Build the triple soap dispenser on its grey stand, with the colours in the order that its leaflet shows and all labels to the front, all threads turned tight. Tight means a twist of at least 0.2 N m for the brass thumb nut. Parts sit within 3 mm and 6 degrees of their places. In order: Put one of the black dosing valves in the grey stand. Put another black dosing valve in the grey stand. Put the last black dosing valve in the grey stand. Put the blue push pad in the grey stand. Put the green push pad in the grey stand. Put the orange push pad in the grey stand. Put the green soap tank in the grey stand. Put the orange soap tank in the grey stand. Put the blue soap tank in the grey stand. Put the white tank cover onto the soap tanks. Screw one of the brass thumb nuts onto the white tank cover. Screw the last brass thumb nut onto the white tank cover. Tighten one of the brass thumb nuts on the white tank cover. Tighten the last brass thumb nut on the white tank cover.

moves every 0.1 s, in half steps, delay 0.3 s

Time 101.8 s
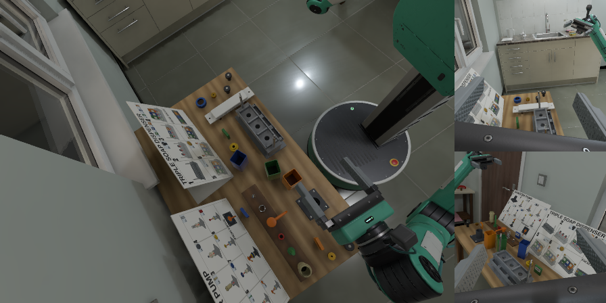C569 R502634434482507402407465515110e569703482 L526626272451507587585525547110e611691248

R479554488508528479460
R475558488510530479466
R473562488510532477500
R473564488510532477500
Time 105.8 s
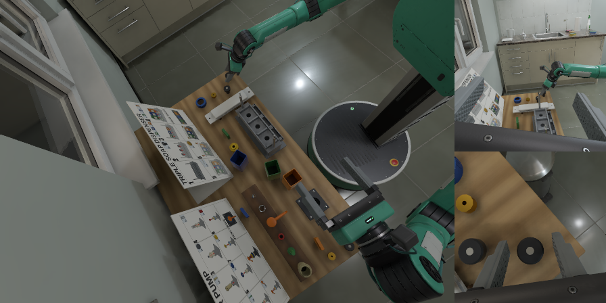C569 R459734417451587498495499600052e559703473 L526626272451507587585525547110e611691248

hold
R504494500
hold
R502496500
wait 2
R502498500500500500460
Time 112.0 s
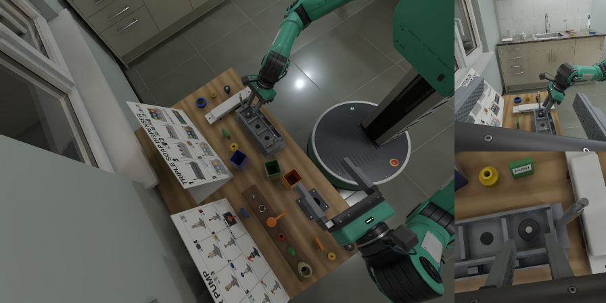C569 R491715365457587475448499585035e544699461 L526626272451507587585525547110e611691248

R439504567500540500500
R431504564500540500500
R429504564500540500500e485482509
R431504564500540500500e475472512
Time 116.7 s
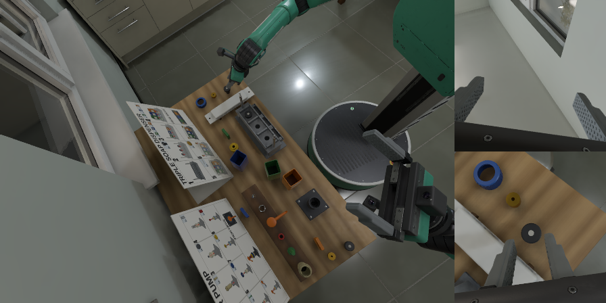C569 R463721399451587505511500599035e542692471 L533594271429450550462468413110e649670220

L527644542406506499500e525478490
L526646518409506495500e525478490
L526646494413504493500e523478492
L528644472413502491500e525476492
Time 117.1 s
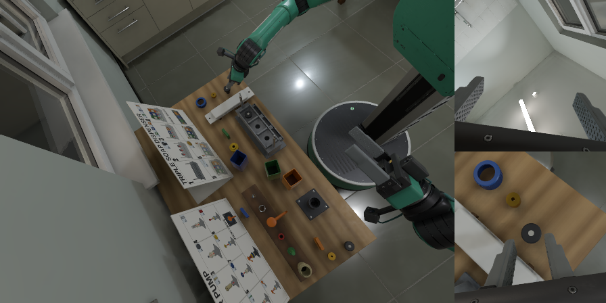C569 R463721399451587505511500599035e542692471 L539620286434490574463418456110e655665218

L531636455417502487500e523480492
L533620439422500484500e520480494
L534606427426500484500e516484497
L536592419430498483500e518484497
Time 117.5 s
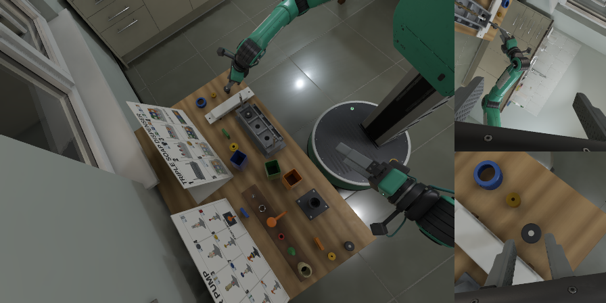C569 R463721399451587505511500599035e542692471 L545650284437539567458410513110e661661216

L537576415434496483500e516484497
L539560413438494483500e514484497
L539546415444494482500e512488497
L538532419451492486500e512490499
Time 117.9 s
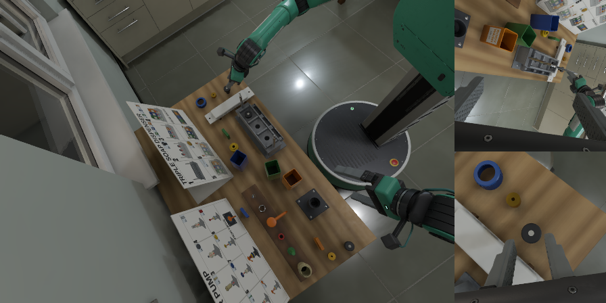C569 R463721399451587505511500599035e542691471 L552672268443574536449434555110e666657215

L536524423453492486500
L535514433459492487500
L531506441465492489500
L528502450471494490500
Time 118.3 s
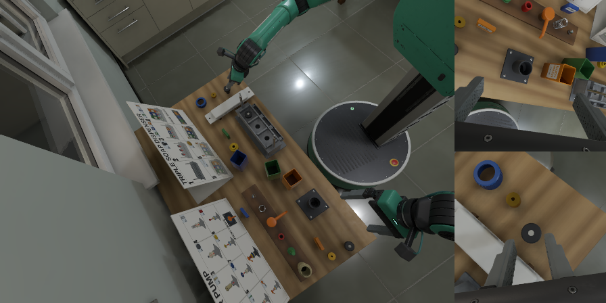C569 R463721398451587505511500599035e542692471 L560682250452588501440466572110e670654215

L525500456475494492500
L521498464479494494500
L516498477484496495500
L511496485488498497500
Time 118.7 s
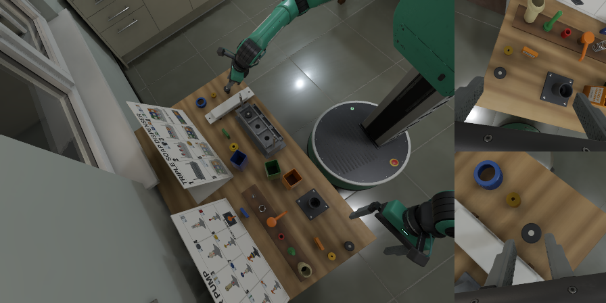C569 R463721398451587505511500599035e542692471 L566684237460589477434489575110e673651215

L507496491494498498500
L504498498
hold
hold
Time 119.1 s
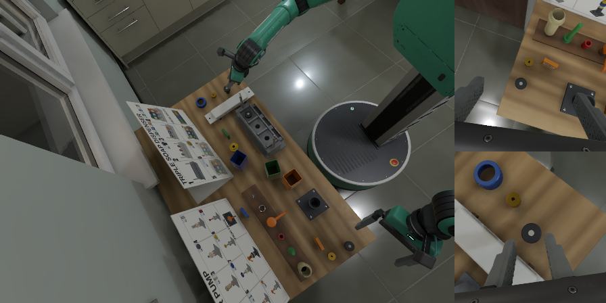C569 R463721398451587505511500599035e542692471 L568683232463587467432499574110e673650215

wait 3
L502496504
hold
hold
L502504500500500500460
L502534500500500500460
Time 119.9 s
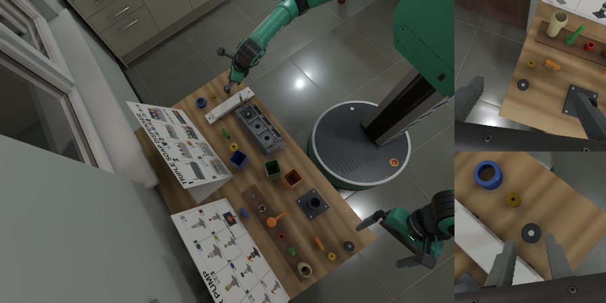C569 R463721398451587505511500599035e542692471 L569683233464587467432500573110e673650215

L502568498500500500460
L502590496500500500466
L500596496
L500600498
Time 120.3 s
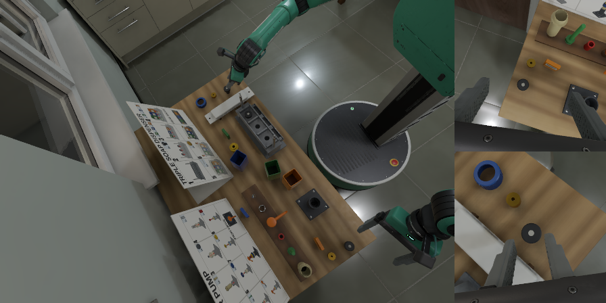C569 R463721399451587505511500599035e542692471 L569688232464587467432500573075e674652215

L500598498
L500596496
L498592494
L491580491
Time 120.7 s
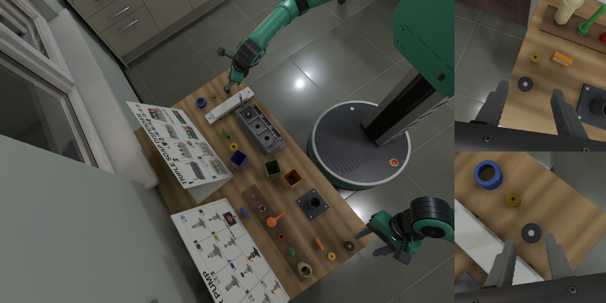C569 R463721398451587505511500599035e542692471 L568709231464587467432500573052e675658217

L487566487
L487548487
L489534491
L496516494
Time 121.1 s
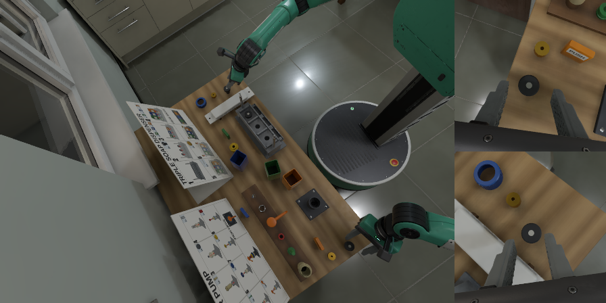C569 R463721398451587505511500599035e542692471 L567728229464587467432500573052e674666219

L500504500
hold
hold
L500498500500500500460
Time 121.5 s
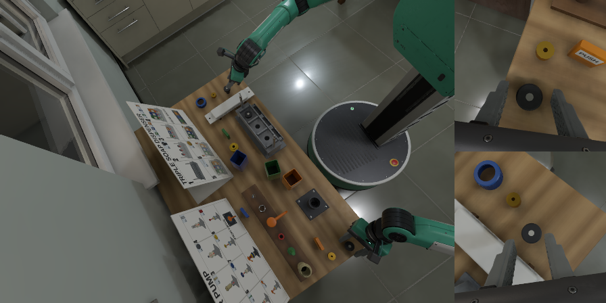C569 R463721398451587505511500599035e542692471 L565734227464587467432500573052e673668220

L500498500500500500460
L502498500500500500460
L502498502500500500490
L499480508500500500490
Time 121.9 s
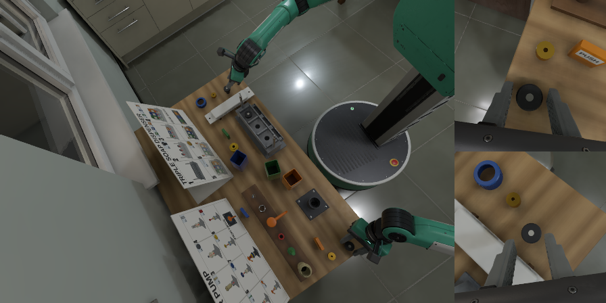C569 R463721399451587505511500599035e542692471 L565734227464587467432500573030e672668220

L491452519500502500490
L480428532
L472412546498502500500
L466408557
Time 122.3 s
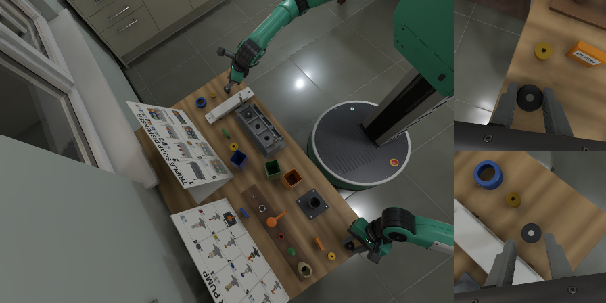C569 R463721398451587505511500599035e542692471 L564730229464587467432500574030e672668220

L464408557500502500500
L464410557500504500500
L467410559e424506502
L465410561500502500500
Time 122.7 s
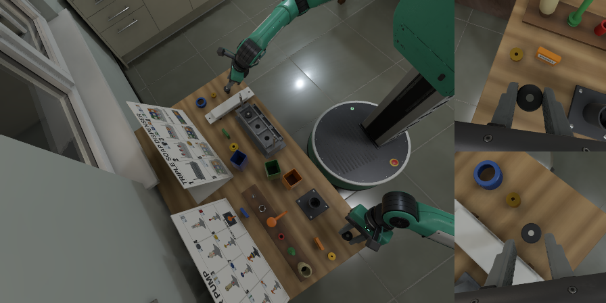C569 R463721399451587505511500599035e542692471 L557712239463587467433500574030e662670220

L461412565500504500500
L457426570e397492512
L452438578500504500500e390466507
L447454586500504502500e390448507
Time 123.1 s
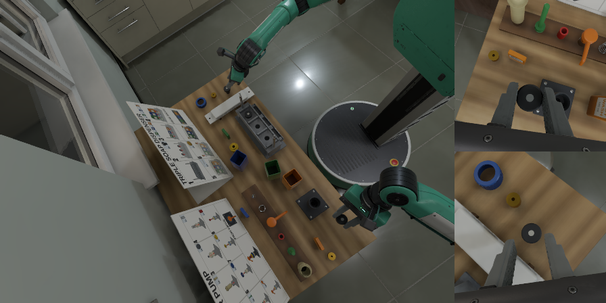C569 R463721399451587505511500599035e542692471 L549693252463587468435500576030e645671221

L445472593502504502500e391442515
L443486595502506500500e393436523
L443492595500506500500e396452534
L443496595500506500500e399464546
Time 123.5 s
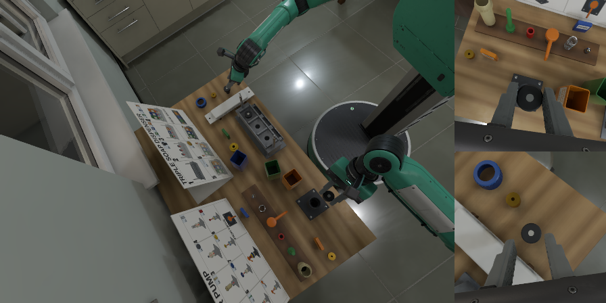C569 R463721399451587505511500599035e542692471 L538683270461587469437500578030e621662223

L443498597e404470552
L442498597502504502500e407474562
L442498597502506502500e413470565
L443498595500506500500e419474569
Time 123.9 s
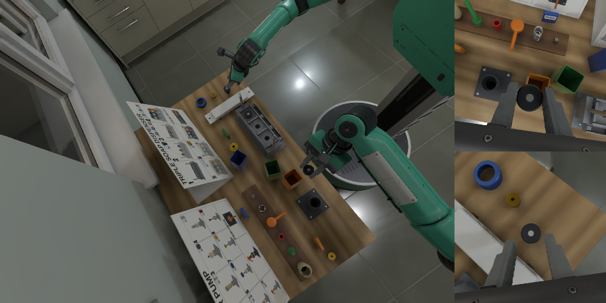C569 R463721399451587505511500599035e542692471 L525683290461587470440501580030e600652232

L443496595500506500500e422484578
R502498500 L443502597500506502500e430498582
L443508593e438502583
L449528584502504502500
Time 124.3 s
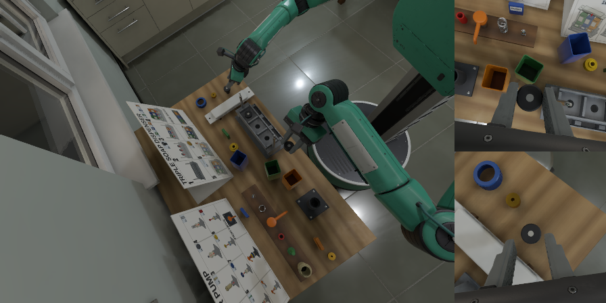C569 R463721399451587505511500599035e542692471 L512683310460587471443501582030e582647247

L459558567502504500500
L473584544
L491600519500502502500
L500600504
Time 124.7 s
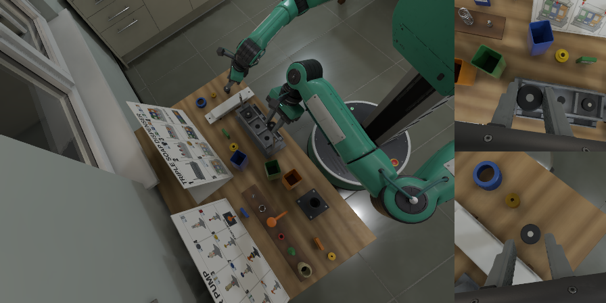C569 R463721399452587505511500599035e542692471 L501689328459587473445500584030e571650264

L504590498
L504560498
L504526500
hold
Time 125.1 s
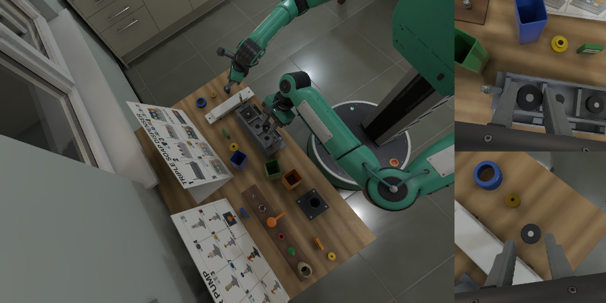C569 R463721399451587505511500599035e542692471 L499709331458587473446500584030e572660268

hold
L504498498
hold
hold
L504498496
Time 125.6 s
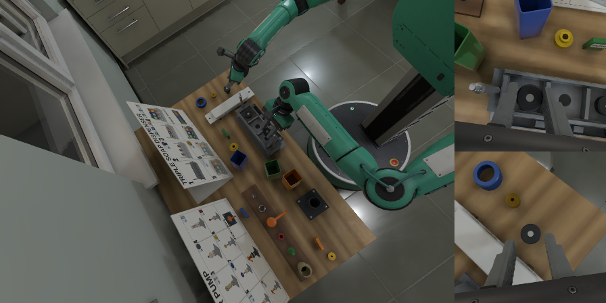C569 R463721399451587505511500599035e542692471 L500713331458587473446500584030e573662268

hold
hold
hold
L500518498
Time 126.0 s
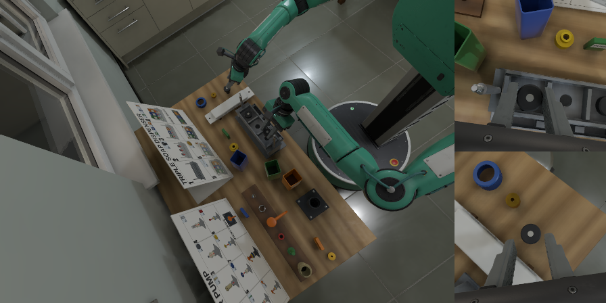C569 R463721399452587505511500599035e542692471 L500713330458587473446500584030e573662267

L500536496
L502538496
L502528498
L502524500502500500500
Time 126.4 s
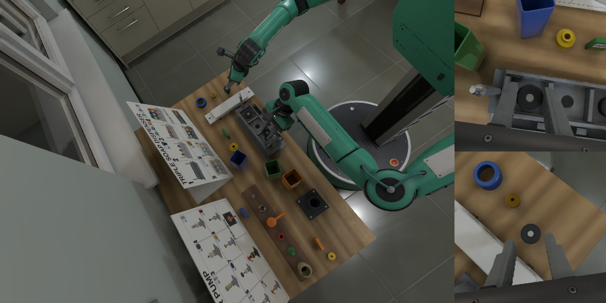C569 R463721399452587505511500599035e542692471 L499717330458587473446500584030e574663268

L502524500
L502520500
L502514500
L504506500
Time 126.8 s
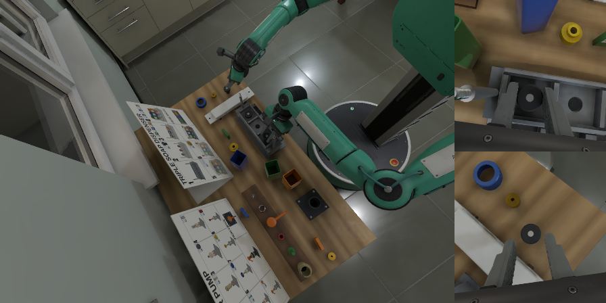C569 R463721399451587505511500599035e542692471 L499723330459587474446500584030e575666268

hold
hold
hold
R488528501500500500517
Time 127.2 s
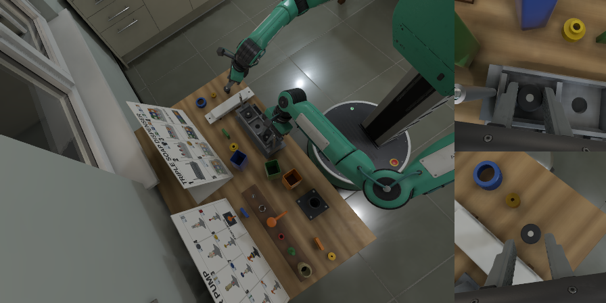C569 R463721399451587505511500599035e542692471 L499725330458587474446499584030e575667269

R476556502502500498500
R476558502
R482540499
R492522501
hold
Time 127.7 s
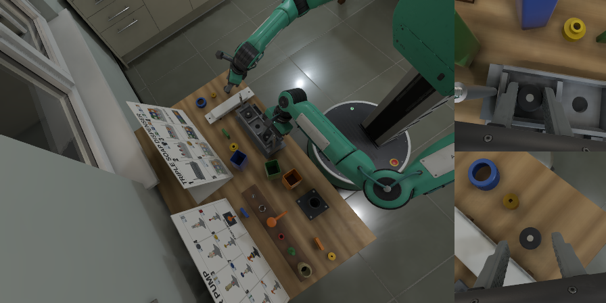C569 R459729399453588506512499599052e542693468 L499725330459587474446500584030e575667269

hold
hold
hold
hold
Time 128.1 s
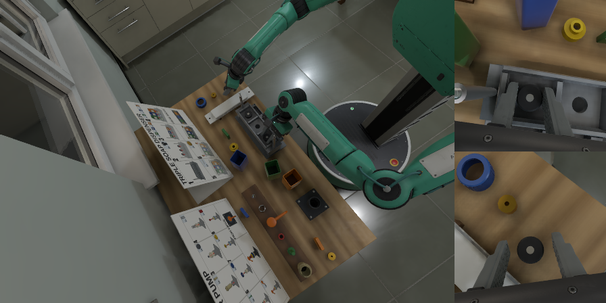C569 R457733399452588506511499599052e543694468 L499725330458587474446500584030e575667269

R502496498
hold
R504496496
R504496498
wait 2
R502498500500502500460 L502500500500500500510
R502498500500502500460 L502500500500500500505
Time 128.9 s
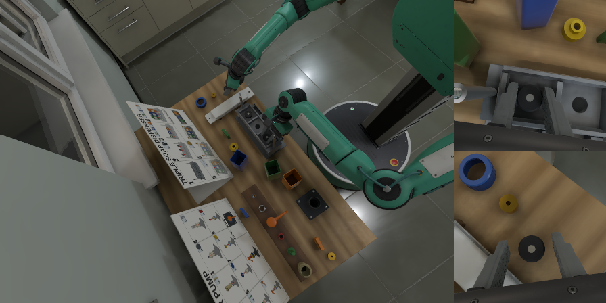C569 R457733399452588506511499599052e542694468 L499725330458587474446500584030e575667269

R502496498500500500460
R502496498500500500469
hold
R502498500
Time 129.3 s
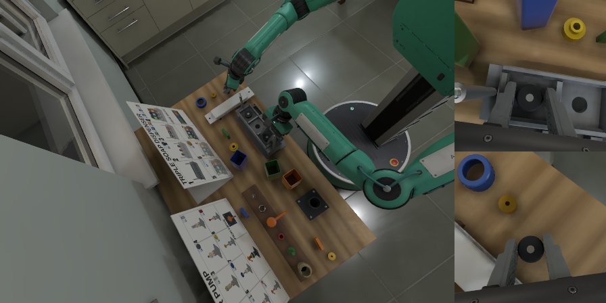C569 R457733399453588506512499599030e542694467 L499725330458587474446500584035e575667269

R497482492500498502500 L500480502
R488456479500496502500 L499446510
R479432462500494500500 L479418518
R468422446500492500500 L453414520
R461418435500490500500e438458447 L438432497
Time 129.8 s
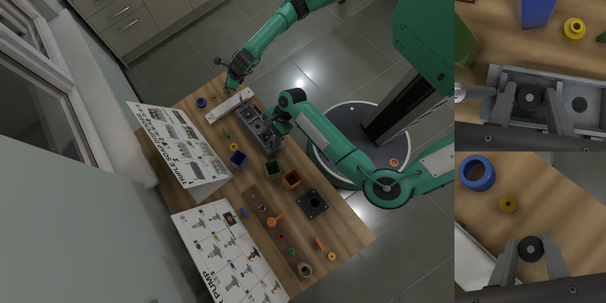C569 R457731398452588506511500599030e541693466 L499723330459587473446500584035e574666269

R456418431500490500500e435450445 L439452459500498502500
R458420429498490500500 L454476421498496502500
R462418427498488500500 L476496398498496502500
R480426423500484500500 L491510392498496504500
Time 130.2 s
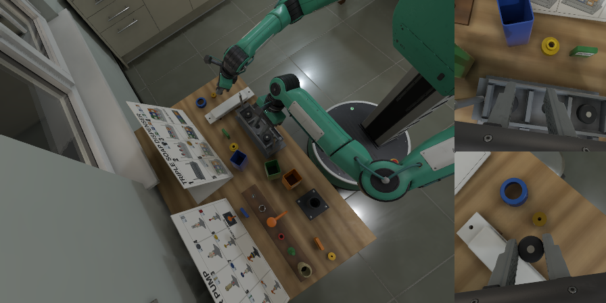C569 R449715387452588503505499600030e529686456 L489708332459587473446500584035e569657272

R507438417500478502500 L497516392498496504500
R542466420500472502500 L498518394498496502500
R573498436500470500500 L497518392498496502500
R594520446498472500500 L497518390498496504500
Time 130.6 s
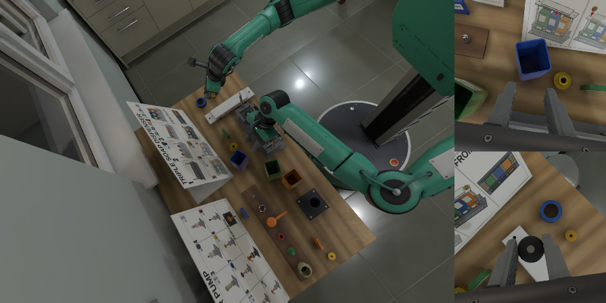C569 R442700371452588498495500600030e521679443 L483708311458586471443500582035e575656261

R601530454498472500500 L497518392498496504500
R603532456500472500500 L497518392498496502500e529500464
R601534458500472498500 L498520394498496502500e528498468
R603536458500472498500 L496530400498496502500e522504476
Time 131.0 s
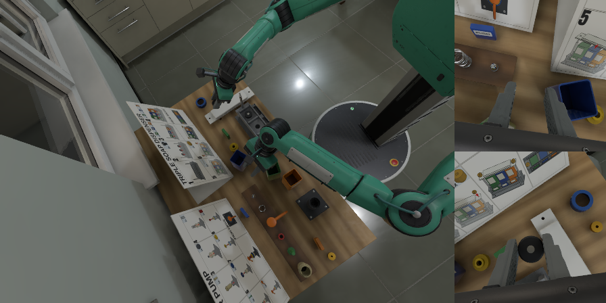C569 R458700358453587488475500597030e524684444 L482712288457585469441500581035e583657250

R601536458500474500500 L497544416498496502500
R589536463500478500500 L500540446
R568538473500482500500 L502518476
R543530485500488500500
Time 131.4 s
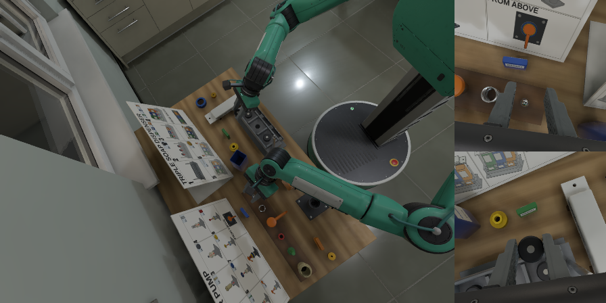C569 R479708349456587478455500589030e529690446 L481718267457584467438500579035e588658245

R520516494
hold
hold
hold
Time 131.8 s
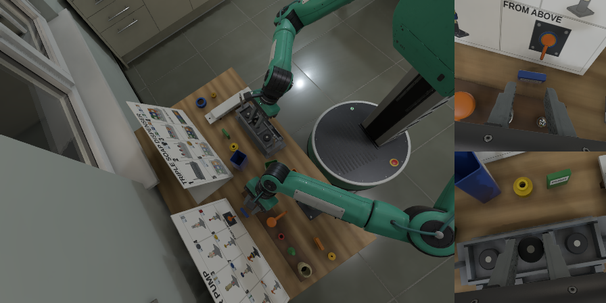C569 R491715344459587474446500584030e532693446 L481722261457584466438500578035e589659244

hold
L502498502
R500498502 L502498504
L500498504
R502498502
L502496502
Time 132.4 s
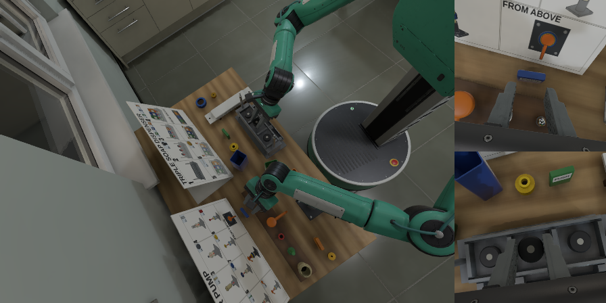C569 R491715344459587474446500584030e532693446 L481722262457584466438500578035e589659244

hold
hold
R504504502500500498500
R506512504
